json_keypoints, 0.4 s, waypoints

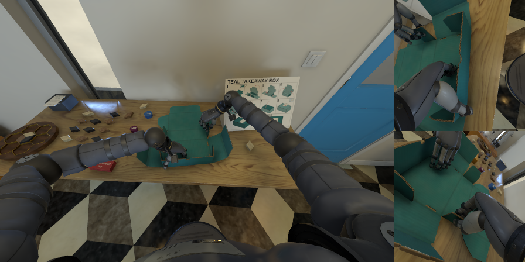R 618 -123 55, 4 0 -100, 1 100 0, 0, tips 15 38 124, 22 50 125, 5 51 125, -13 50 123, -28 88 110. L 441 64 33, -15 24 -96, -55 79 28, 96, tips 15 8 123, 21 -106 124, 4 -107 124, -12 -107 122, -28 -104 102. Base. Head -6 49. Camera 124 -8 615, 65 -7 -75, -11 -99 0
{"right": {"points": [613.8, -123.2, 175.1, 618.4, -133.4, 55.2, 618.5, -113.4, 55.2], "thumb": [15.5, 37.9, 123.7], "index": [22.1, 49.9, 124.9], "middle": [4.6, 50.6, 125.1], "ring": [-12.9, 50.0, 122.6], "little": [-28.1, 87.7, 109.7]}, "left": {"points": [459.6, 36.0, 147.9, 409.7, 110.2, 49.1, 473.0, 18.7, 16.4], "thumb": [15.4, 7.5, 123.1], "index": [21.2, -105.5, 123.9], "middle": [4.1, -106.7, 124.1], "ring": [-12.3, -106.6, 121.8], "little": [-28.3, -104.4, 102.2]}, "base": [0.0, 0.0, 0.000], "head": [-0.108, 0.857]}

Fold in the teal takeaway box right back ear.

{"right": {"points": [596.3, -124.2, 174.2, 613.3, -134.4, 55.4, 613.5, -114.4, 55.4], "thumb": [19.1, 69.0, 107.7], "index": [19.1, 33.9, 117.1], "middle": [4.9, 41.5, 120.2], "ring": [-11.3, 40.8, 117.5], "little": [-28.0, 88.2, 109.8]}, "left": {"points": [463.1, 34.8, 131.9, 408.6, 113.2, 39.0, 470.3, 23.4, -0.7], "thumb": [15.7, 7.1, 123.2], "index": [21.2, -105.6, 123.9], "middle": [2.9, -119.7, 122.6], "ring": [-12.3, -106.8, 121.7], "little": [-28.3, -104.6, 102.3]}, "base": [0.0, 0.0, 0.001], "head": [-0.109, 0.849]}
